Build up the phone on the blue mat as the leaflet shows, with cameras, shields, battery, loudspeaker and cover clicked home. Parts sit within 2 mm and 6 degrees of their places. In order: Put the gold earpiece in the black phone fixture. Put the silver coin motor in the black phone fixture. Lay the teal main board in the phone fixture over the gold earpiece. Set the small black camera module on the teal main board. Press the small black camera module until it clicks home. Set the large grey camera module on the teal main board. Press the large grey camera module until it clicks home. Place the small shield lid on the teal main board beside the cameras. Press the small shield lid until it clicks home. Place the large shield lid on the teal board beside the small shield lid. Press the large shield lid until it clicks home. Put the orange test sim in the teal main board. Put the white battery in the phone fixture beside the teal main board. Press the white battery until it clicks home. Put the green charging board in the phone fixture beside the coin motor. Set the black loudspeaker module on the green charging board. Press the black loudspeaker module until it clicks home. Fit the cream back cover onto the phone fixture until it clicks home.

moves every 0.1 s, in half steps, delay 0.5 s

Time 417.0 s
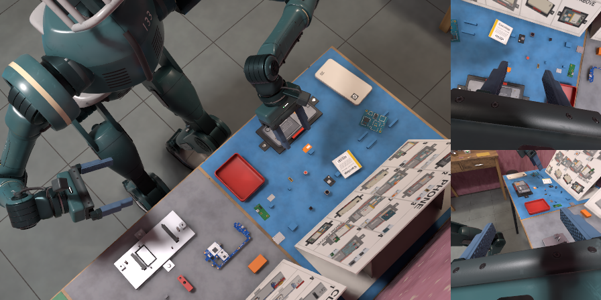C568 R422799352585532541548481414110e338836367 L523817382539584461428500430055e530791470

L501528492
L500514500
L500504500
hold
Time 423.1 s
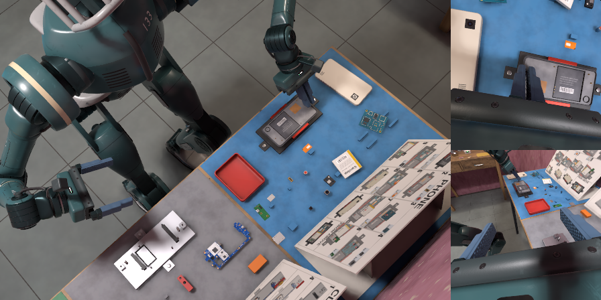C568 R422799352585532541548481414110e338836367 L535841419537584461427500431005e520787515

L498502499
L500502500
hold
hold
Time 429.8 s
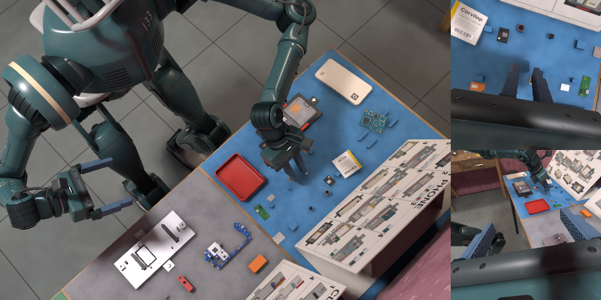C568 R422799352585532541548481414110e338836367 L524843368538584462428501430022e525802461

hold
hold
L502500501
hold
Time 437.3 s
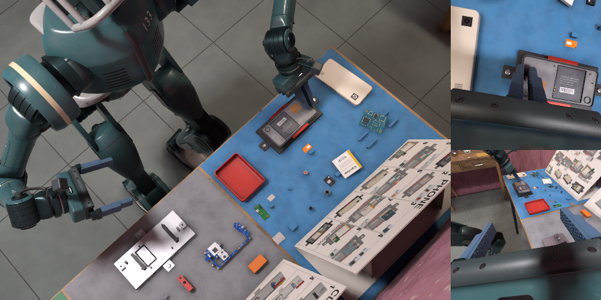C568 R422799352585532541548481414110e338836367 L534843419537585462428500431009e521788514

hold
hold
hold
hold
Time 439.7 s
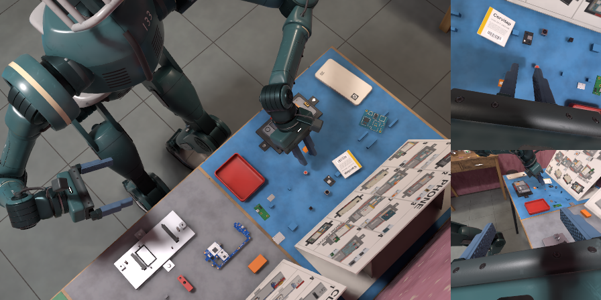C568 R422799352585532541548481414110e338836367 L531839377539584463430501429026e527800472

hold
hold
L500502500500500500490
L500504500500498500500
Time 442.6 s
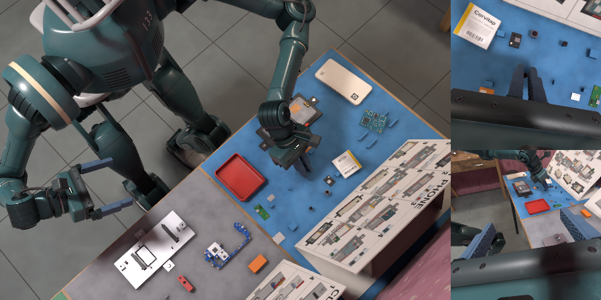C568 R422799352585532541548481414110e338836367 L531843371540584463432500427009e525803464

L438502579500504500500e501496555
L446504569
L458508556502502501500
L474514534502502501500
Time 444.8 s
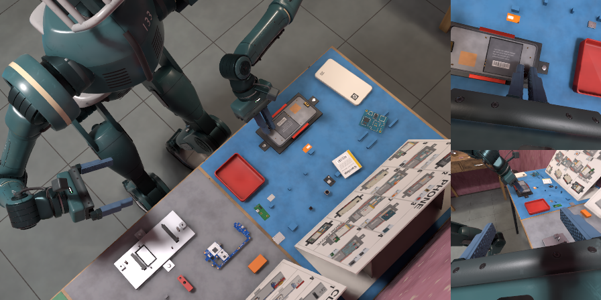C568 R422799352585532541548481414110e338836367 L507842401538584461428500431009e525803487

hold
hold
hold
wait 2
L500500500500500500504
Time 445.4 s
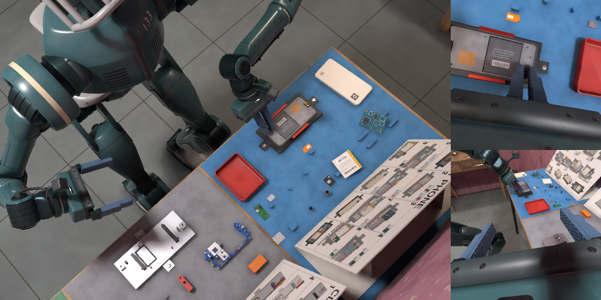C568 R422799352585532541548481414110e338836367 L507843401538584461428500431009e525803487

hold
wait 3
L499498502
L499494502
L500492500
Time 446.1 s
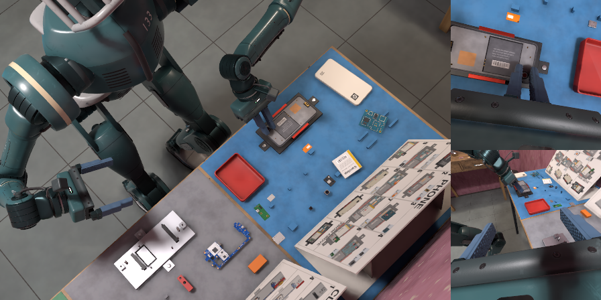C568 R422799352585532541548481414110e338836367 L507843401538584461428500431013e525803487

L501492498
hold
L500498500
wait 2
L512494502502506501540
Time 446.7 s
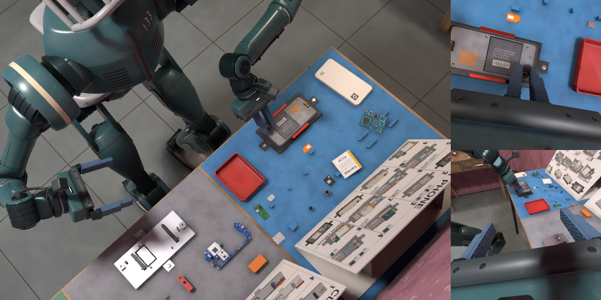C568 R422799352585532541548481414110e338836367 L507842401538584461428500431013e525803487

L527488502502514501540
L552488502501526503540
L573494503503538503540
L589498506506546502540
L595500506506550500538
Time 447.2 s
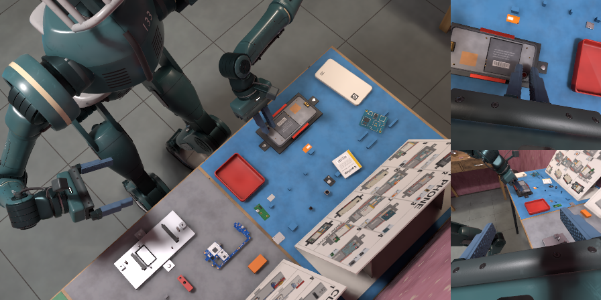C568 R422799352585532541548481414110e338836367 L507841401538584461428500431013e525803486

L597500507506550500500
L597498505504550499500
L597500507504550499500
L595500506504550499500
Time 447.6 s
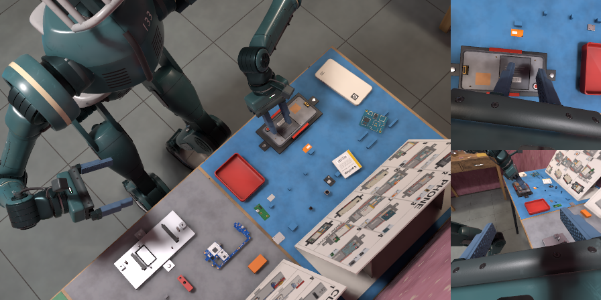C568 R422799352585532541548481414110e338836367 L515839402531585457419500441037e526796496

L595500506505550497500
L594502508507550498500
L594504508508550496500
L590504507506548496500
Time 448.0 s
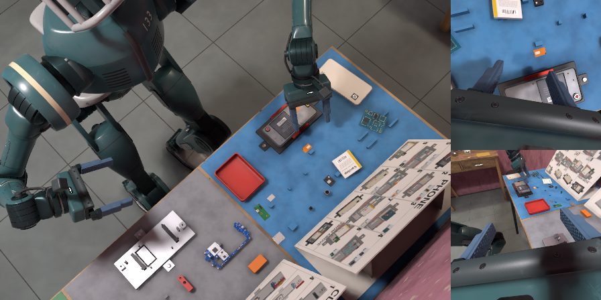C568 R422799352585532541548481414110e338836367 L537839403512587453403501478078e525789504

L578506507503540497500
L561510507503532497500
L536518506503520497500
L514522502
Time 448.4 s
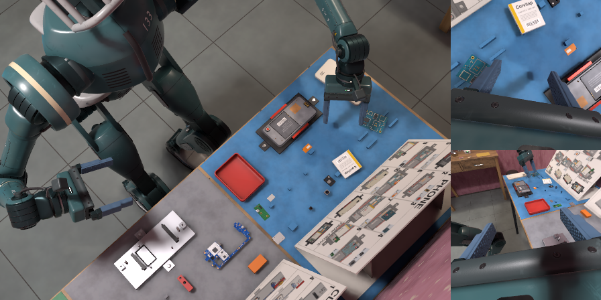C568 R422799352585532541548481414110e338836367 L555839404497589454400502509080e528789497

L504516501
hold
L500502500
hold
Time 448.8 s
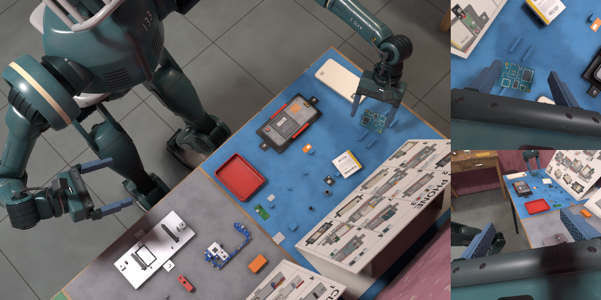C568 R422799352585532541548481414110e338836367 L574840405483590459409502542080e530790481

L499502502500500500492
L499504502
L499508502497502501500
L501510503
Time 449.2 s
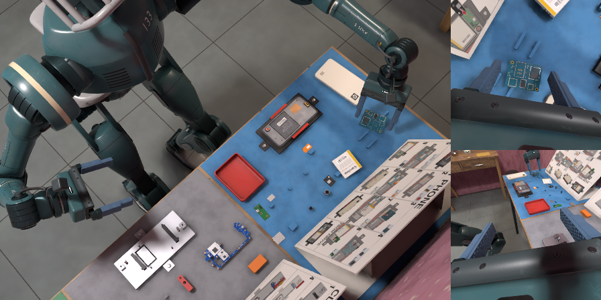C568 R422799352585532541548481414110e338836367 L576843405483590461411503546080e530790478

L502510501496500499500
L502508501
L501508503
L500508500
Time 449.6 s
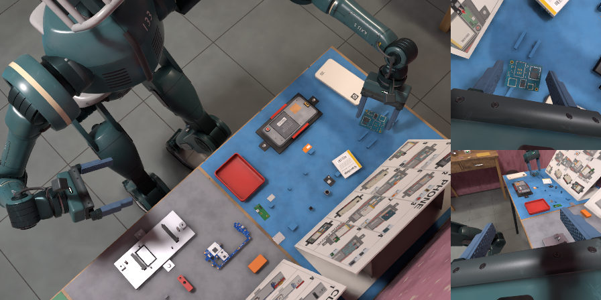C568 R422799352585532541548481414110e338836367 L576844406483590461411503546072e530791478

L500508500
hold
L500504500
L500502500
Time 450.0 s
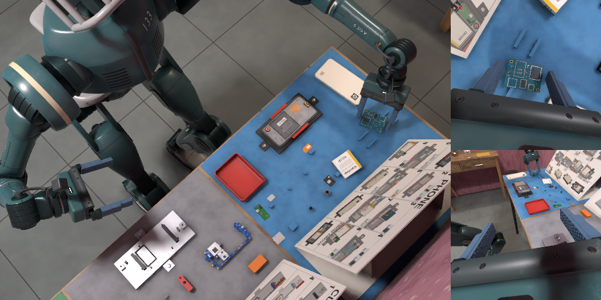C568 R422799352585532541548481414110e338836367 L576846406483590459411504546072e530792479

hold
hold
L500500500500500500489
hold
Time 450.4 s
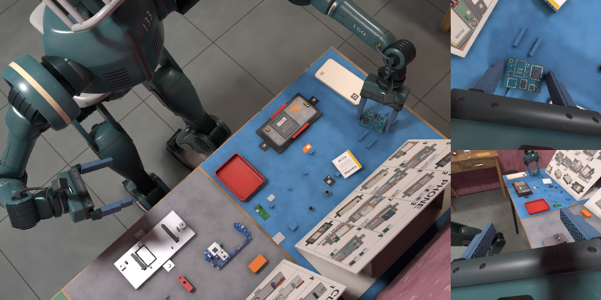C568 R422799352585532541548481414110e338836367 L576847406483589459411504546072e530792479

hold
hold
hold
hold
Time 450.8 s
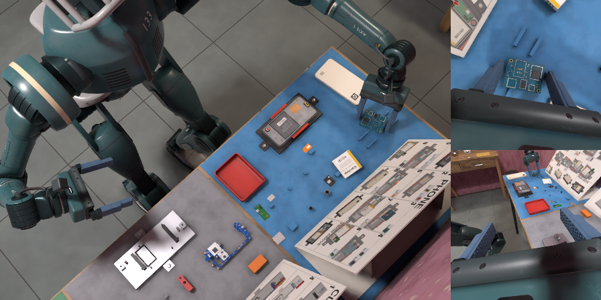C568 R422799352585532541548481414110e338836367 L576848406483590459411504546072e530792479

L500484500
L496468501499502502500
L469456505499508504500
L434458508496514505500
L412472513496516505500
L398490515496520507500
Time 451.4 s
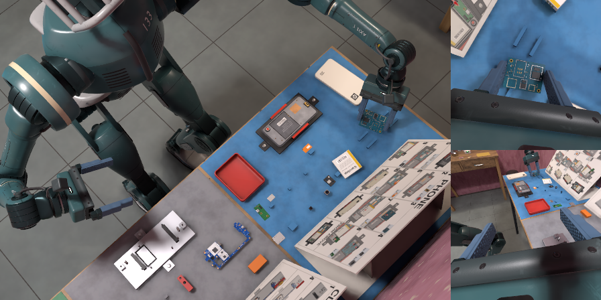C568 R422799352585532541548481414110e338836367 L576847406483590459411504546063e530792479

L394500516495522509500
L394502516495520509500
L394500516495520509500
L394500516495520509500
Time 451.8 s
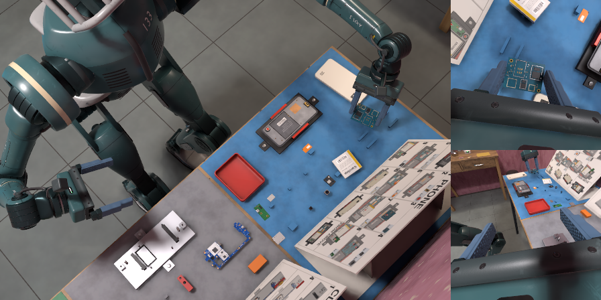C568 R422799352585532541548481414110e338836367 L567839407478588459414503552063e530790485

L409502514497518509500
L427504510498516508500
L454510506498510506500
L476514503e498498506
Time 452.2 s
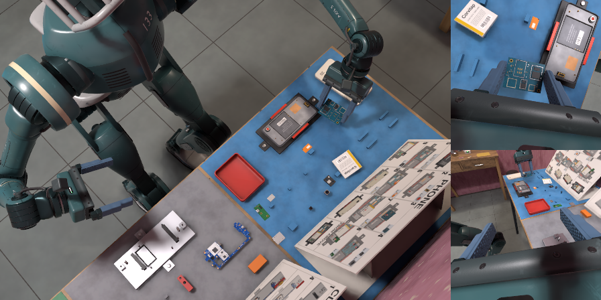C568 R422799352585532541548481414110e338836367 L545838411468586460423501563063e527791497

L491510501499502502500e499498502
Le500498500
hold
hold
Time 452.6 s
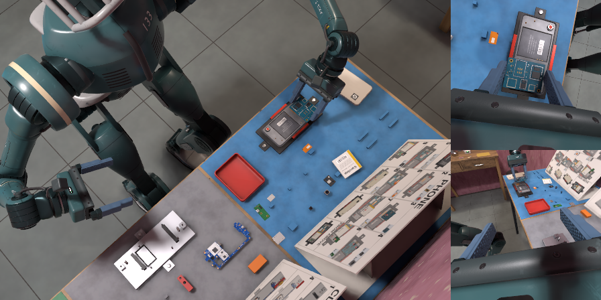C568 R422799352585532541548481414110e338836367 L529839413460583462430499572063e525791504

hold
L500504500
L502508501
L500508500
L500506500
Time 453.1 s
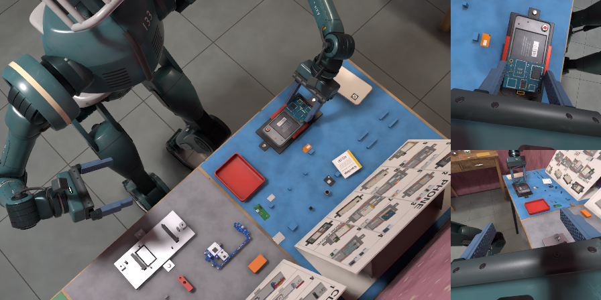C568 R422799352585532541548481414110e338836367 L526840413458582462432498573063e524790505

L500504500
L500504500
hold
L500502500
L500504500
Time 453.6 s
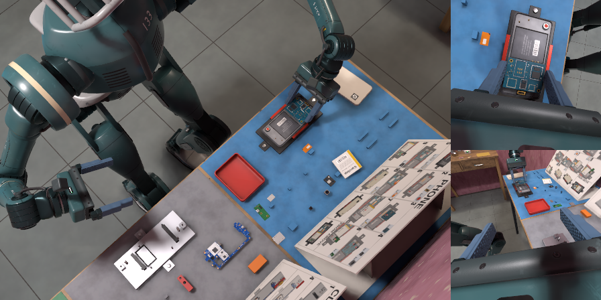C568 R422799352585532541548482414110e338836367 L526842413458582462432498573063e524791505

hold
L500500500
hold
hold
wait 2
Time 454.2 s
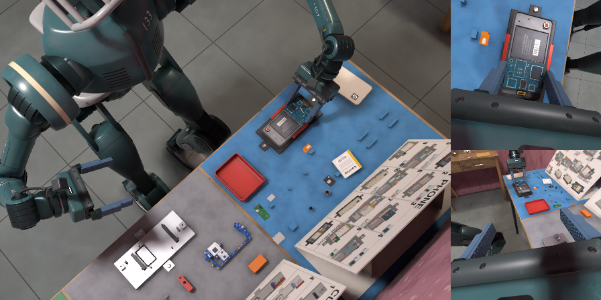C568 R422799352585532541548481414110e338836367 L526842413458582462432499573063e524791505

hold
L500500500500500500504
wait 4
L500498500
L500496500
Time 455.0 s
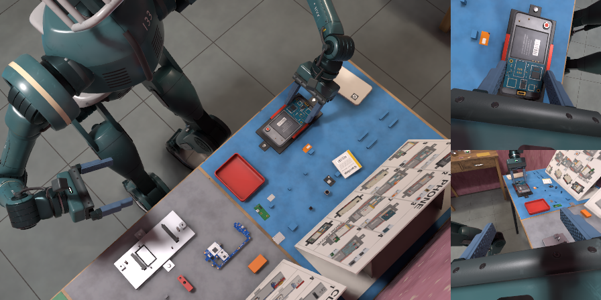C568 R422799352585532541548481414110e338836367 L526842413458582462432498573067e524791505

L500492500
hold
L501496498
hold
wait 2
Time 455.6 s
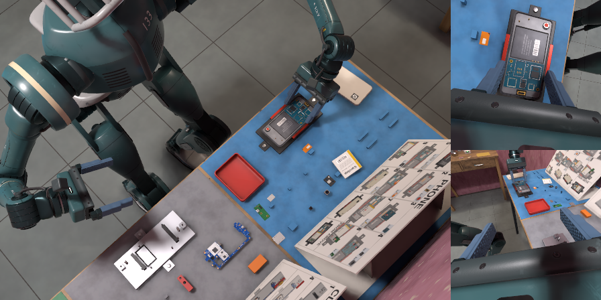C568 R422799352585532541548481414110e338836367 L526842413458582462432498573067e524791505

L502494488500492500460
L502486473500482500460
L503486453500470500460
L505494439500460500468
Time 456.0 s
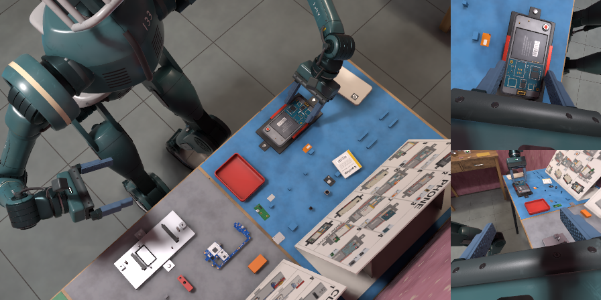C568 R422799352585532541548481414110e338836367 L526841413458582462432498573067e524791505

L507498427500452500500
L509498421499448497500
L508500418499444497500
L508500418500444500500
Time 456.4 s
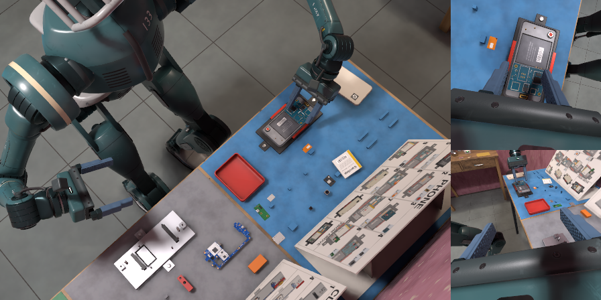C568 R422799352585532541548481414110e338836367 L526839410461582459426498567051e525791504

L509500416500444500500
L510500417498442499500
L510500419498442499500
L509498421498444499500
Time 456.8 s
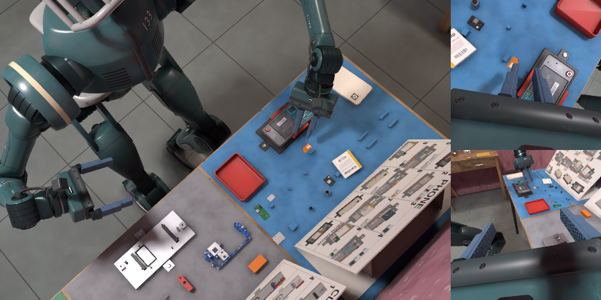C568 R422799352585532541548481414110e338836367 L528839394478583448407499537024e526793497

L509500421501444498500
L509500421501442498500
L508500425499444497500
L509502429498448499500
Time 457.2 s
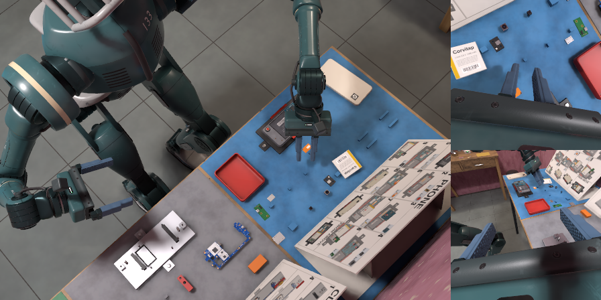C568 R422799352585532541548481414110e338836367 L530839376501583444400499497024e528796484

L508504437500456500500
L506508449500462500500
L504516470501476498500
L502520488501490498500
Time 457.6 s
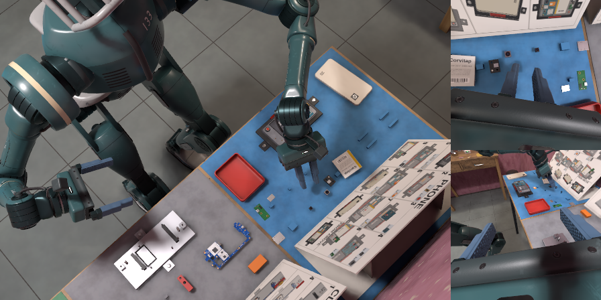C568 R422799352585532541548481414110e338836367 L531839359524583449409500458024e527799465

L503514499
hold
hold
L499502502500500500490
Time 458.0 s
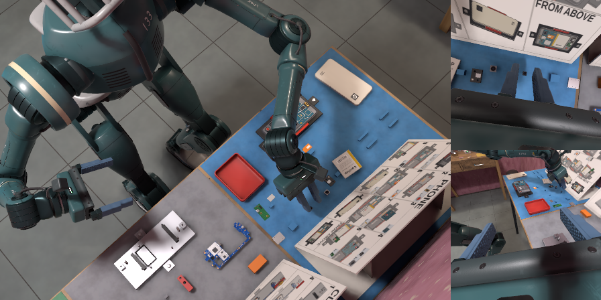C568 R422799352585532541548481414110e338836367 L533840347538582458426500432024e521800446

L499504502
L500508500
L500508500
L500510500
L500508500
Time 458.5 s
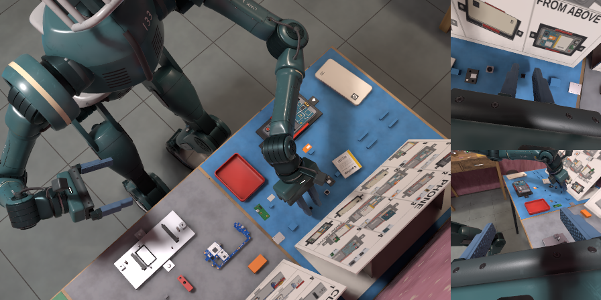C568 R422799352585532541548481414110e338836367 L533842346540582459428501431024e519801443

L500508500
L500506500
L500506500
L500506500
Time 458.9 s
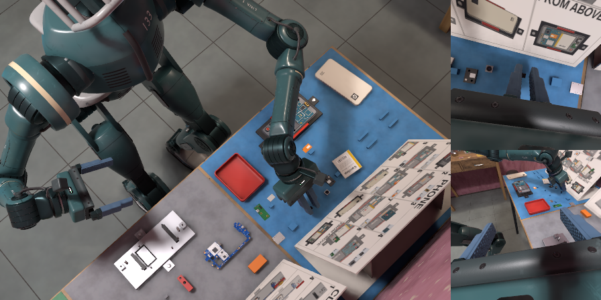C568 R422799352585532541548481414110e338836367 L533844347540582459428501431014e519802444

hold
hold
hold
L500500500500500500494
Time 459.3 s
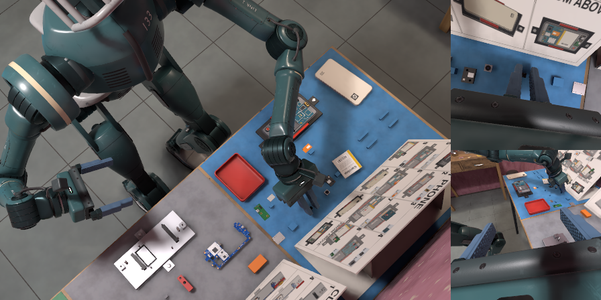C568 R422799352585532541548481414110e338836367 L533845347540582459428501431014e519802444

hold
hold
hold
hold
hold
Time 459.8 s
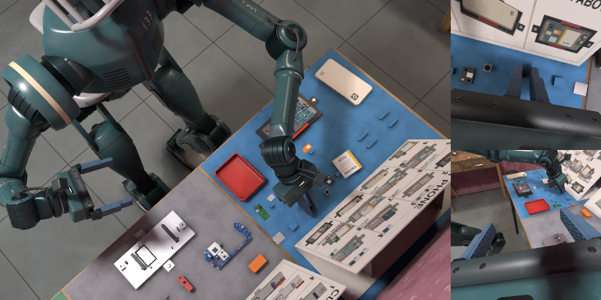C568 R422799352585532541548481414110e338836367 L533846347540582459428501431014e518803444

L500484500
L498468508
L496460539e523482533
L495468572
L496482596
L495494604
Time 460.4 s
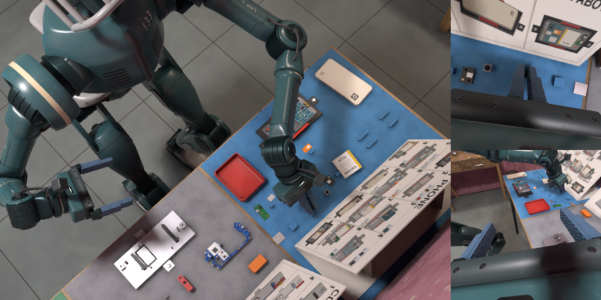C568 R422799352585532541548481414110e338836367 L533846347540582459428501431008e518803444

L495500604
L495502604
L495502606
L495502606
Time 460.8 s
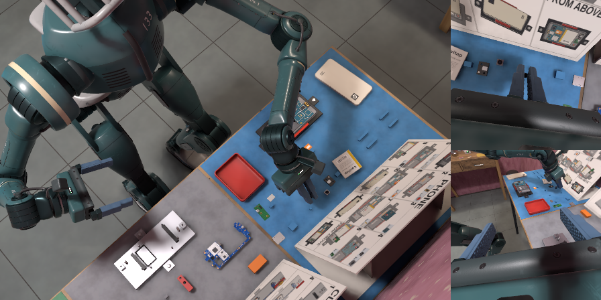C568 R422799352585532541548481414110e338836367 L532839354540582459428501431008e523800451

L495502606
L495502606
L495502606501500503500
L494502601
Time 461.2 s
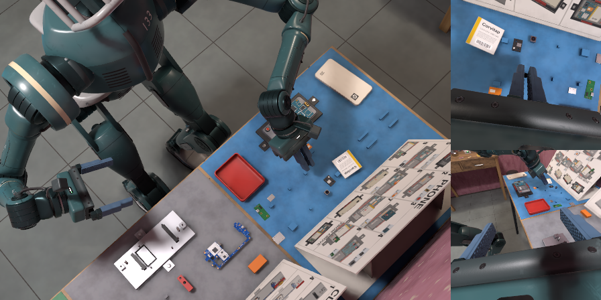C568 R422799352585532541548481414110e338836367 L531838376540582459428501431008e527800471

L497504587
L496506568
L499512542
L498516520
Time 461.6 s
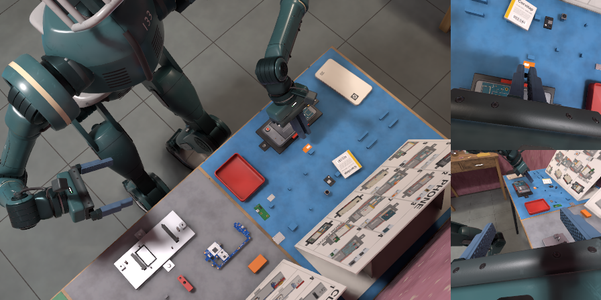C568 R422799352585532541548482414110e338836367 L530838398540582459428501431008e526797493

L500512506
hold
hold
hold
